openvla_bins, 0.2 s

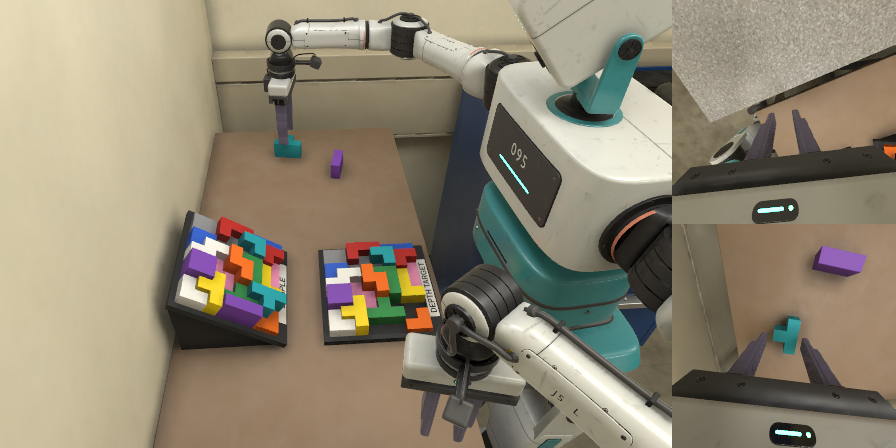R -134 -246 1333, -1 74 67, -10 67 -74, 63. L 141 268 660, 0 74 67, -98 -12 13, 31. Base. Camera 778, 1 -74 -67

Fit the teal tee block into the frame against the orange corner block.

129 138 135 128 129 129 126 128 128 128 128 128 128 63 128 128 128
